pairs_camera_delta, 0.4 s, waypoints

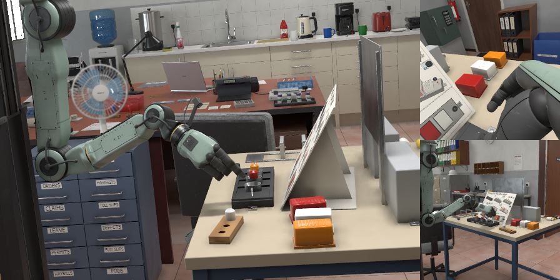R 72 79 1849, 78 58 25, 17 19 -97, 23, tips 19 27 149, 20 86 150, 8 52 89, -13 49 80. Base. Camera 557, -9 -98 -20

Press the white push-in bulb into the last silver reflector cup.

position x=-31 y=+45 z=-142 rotation rx=+0.0 ry=+3.7 rz=+0.8 grip=-1 thumb thumb_x=+0 thumb_y=+0 thumb_z=+0 index index_x=+0 index_y=+0 index_z=+1 middle middle_x=+0 middle_y=+0 middle_z=+0 ring ring_x=+0 ring_y=+0 ring_z=+0 | base forward=+0 left=+0 turn_left=+0.0
